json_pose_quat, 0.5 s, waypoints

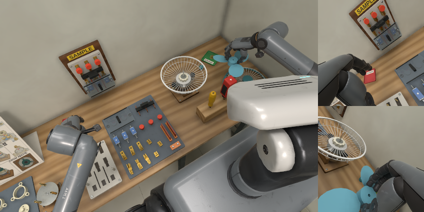R 485 -451 187, 3 2 -100, 93 36 4, 36, tips 16 20 124, 26 73 125, 6 73 124, -13 42 57. L 479 296 246, 1 0 -100, -100 -5 -1, 96, tips 17 13 122, 29 -106 123, 6 -107 125, -13 -40 67. Base. Camera 58 140 928, 47 -18 -87, -50 -86 -9
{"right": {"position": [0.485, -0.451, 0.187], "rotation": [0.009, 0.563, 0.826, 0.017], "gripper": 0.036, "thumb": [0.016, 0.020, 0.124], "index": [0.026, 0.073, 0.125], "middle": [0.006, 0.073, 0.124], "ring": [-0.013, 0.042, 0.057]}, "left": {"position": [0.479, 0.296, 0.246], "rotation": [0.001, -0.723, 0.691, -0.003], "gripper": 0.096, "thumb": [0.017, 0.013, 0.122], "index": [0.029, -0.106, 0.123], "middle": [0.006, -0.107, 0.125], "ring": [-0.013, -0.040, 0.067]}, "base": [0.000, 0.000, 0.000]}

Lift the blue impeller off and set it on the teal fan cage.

{"right": {"position": [0.423, -0.519, 0.127], "rotation": [0.008, 0.581, 0.814, 0.012], "gripper": 0.021, "thumb": [0.018, 0.033, 0.120], "index": [0.025, 0.066, 0.123], "middle": [0.006, 0.068, 0.123]}, "left": {"position": [0.480, 0.297, 0.247], "ring": [-0.013, -0.040, 0.068]}}
